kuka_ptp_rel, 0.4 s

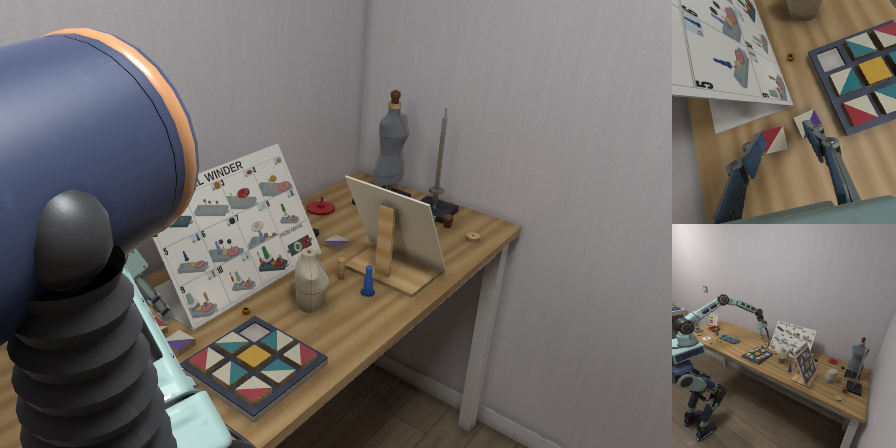R joints 6 57 -22 64 -6 55 78, 634 -300 83, -2 -41 -91, -100 3 1, 66. Torso joints 304. Base. Camera -307 223 832, 58 -66 -48, -74 -67 3

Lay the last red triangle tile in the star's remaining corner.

PTP_REL {A1 0.08, A2 5.12, A3 0.03, A4 -5.64, A5 0.38, A6 0.81, A7 1.71}
